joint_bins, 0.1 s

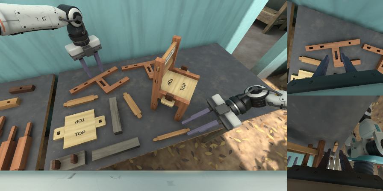R joints 83 68 -121 102 -30 55 -113, 322 -182 47, -23 81 -54, -96 -28 0, 35. L joints 101 26 -122 58 -66 72 68, 601 247 92, 0 -1 -100, 68 -74 1, 51. Torso joints 385. Base. Head 0 54. Camera 143 0 524, 58 0 -81, 0 -100 0

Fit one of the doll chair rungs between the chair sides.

124 124 127 126 130 124 125 63 128 128 128 128 128 128 128 102 128 128 128 128 128 128
